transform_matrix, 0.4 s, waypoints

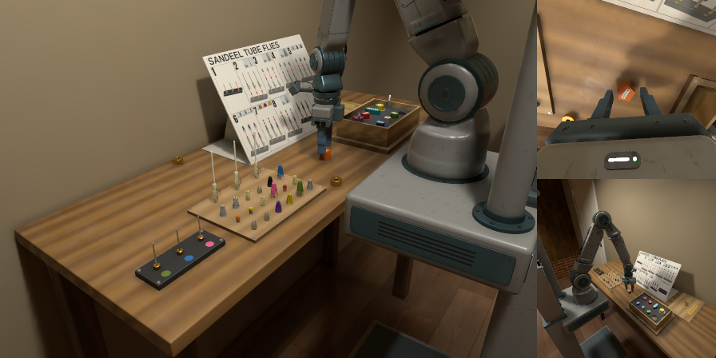R 387 -92 37, 0 -1 -100, 27 -96 1, 48. Base. Camera -131 836 480, 54 -71 -46, -80 -60 -3
matrix: 0.962 0.272 0.003 0.387 0.272 -0.962 -0.006 -0.092 0.001 0.007 -1.000 0.037; gripper: 0.048
base: 0.000 0.000 0.000

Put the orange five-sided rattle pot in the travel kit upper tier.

matrix: 0.962 0.272 0.005 0.387 0.272 -0.962 -0.006 -0.092 0.003 0.007 -1.000 0.025
